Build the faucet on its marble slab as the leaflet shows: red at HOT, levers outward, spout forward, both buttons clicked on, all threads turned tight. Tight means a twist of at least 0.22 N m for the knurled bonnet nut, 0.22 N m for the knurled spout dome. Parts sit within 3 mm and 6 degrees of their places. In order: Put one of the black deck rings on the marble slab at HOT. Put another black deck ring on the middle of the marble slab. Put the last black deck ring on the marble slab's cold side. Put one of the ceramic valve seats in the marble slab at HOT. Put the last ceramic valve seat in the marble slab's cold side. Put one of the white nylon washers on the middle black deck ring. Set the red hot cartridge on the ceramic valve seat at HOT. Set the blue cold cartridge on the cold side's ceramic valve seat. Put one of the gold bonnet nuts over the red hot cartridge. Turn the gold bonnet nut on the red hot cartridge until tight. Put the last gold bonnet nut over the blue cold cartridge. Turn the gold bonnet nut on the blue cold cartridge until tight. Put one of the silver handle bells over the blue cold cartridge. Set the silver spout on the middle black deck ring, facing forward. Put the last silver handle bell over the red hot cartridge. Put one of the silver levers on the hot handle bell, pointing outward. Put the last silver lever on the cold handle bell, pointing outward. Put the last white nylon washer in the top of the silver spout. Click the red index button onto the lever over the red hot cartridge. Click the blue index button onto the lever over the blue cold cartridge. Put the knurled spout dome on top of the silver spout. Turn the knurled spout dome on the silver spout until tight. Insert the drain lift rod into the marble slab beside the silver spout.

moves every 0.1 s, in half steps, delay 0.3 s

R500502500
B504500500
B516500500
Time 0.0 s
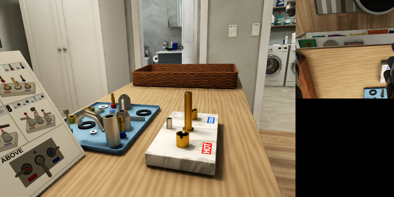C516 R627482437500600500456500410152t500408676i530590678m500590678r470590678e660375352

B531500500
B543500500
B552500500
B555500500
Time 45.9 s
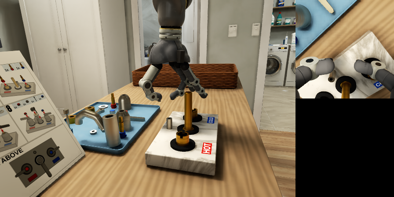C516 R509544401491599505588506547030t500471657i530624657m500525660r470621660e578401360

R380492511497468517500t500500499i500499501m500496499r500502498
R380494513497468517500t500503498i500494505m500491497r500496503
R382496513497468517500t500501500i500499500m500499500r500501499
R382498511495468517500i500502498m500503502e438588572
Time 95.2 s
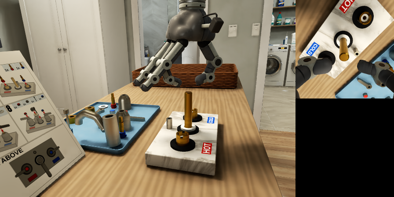C516 R525527378496600500405496470040t500468657i530623659m500531660r470623658e605394360

hold
hold
Rt500500501
Rt500493508m500507507
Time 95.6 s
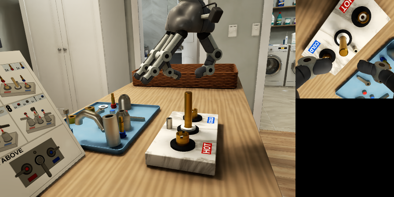C516 R525524378497600499405496470040t500468657i530622659m500531660r470622659e606393357

Rt500475518m500525517
Rt500454519m500546518
Rt500452511m500549510
Rt500468502m500532501
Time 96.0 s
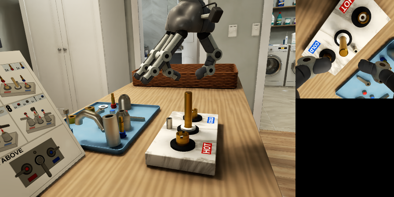C516 R525524378497600499405497470049t500464662i530622659m500535665r470622659e606393358

Rt500485498m500514498
Rt500491497
Rt500494498
R504496501t500501499i500503498m500496500
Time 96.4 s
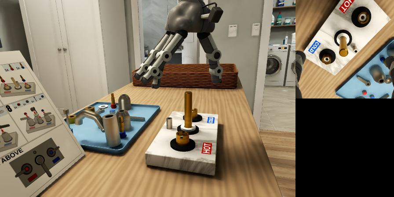C516 R525525378497600499405497470151t500414678i530622659m500588679r470622659e606393358

R494496513498498500500t500511500m500488500
R484496525500496500500
R479498532500494500500t500510499m500490499
R477498530500494500500t500507499m500490499
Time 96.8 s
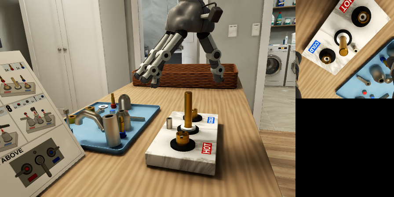C516 R524524379497600499405497470152t500411677i530623658m500587679r470622659e606393358

R477498530500494500500t500507499m500489499
R477500530500494502500t500506500m500488500
R477502532500494502500t500507500m500487501
R479502530t500507500m500487501
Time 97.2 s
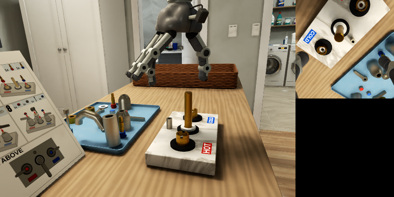C516 R518524386497600499406497466124t500424676i530624657m500571678r470622659e603395367

R479504530502496500500t500508500m500488500
R477504530502494500500t500509500m500489500
R477506528500494502500t500509500m500489500
R477506530500494502500t500510500m500488500
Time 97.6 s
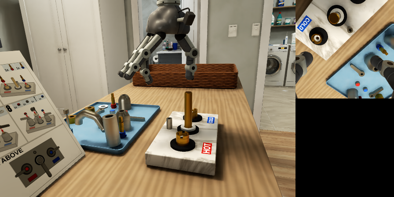C516 R512525394498600499408497462099t500432676i530625657m500554678r470622659e599400377

R479506530500494500500t500510500m500488500
R479508530502496500500t500510500m500488500e461540554
R477508530502496502500t500509500m500487500
R477508530500494502500t500511500m500487500
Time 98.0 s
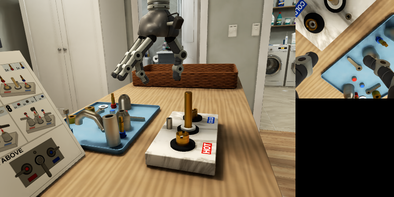C516 R507526400498600498409497458078t500441676i530625657m500542678r470622659e595403383

R477510530500494500500t500512500m500494500
R477510528500496500500t500512500m500495500
R479510530502496502500t500512500
R479508530502494502500t500513500r500502498
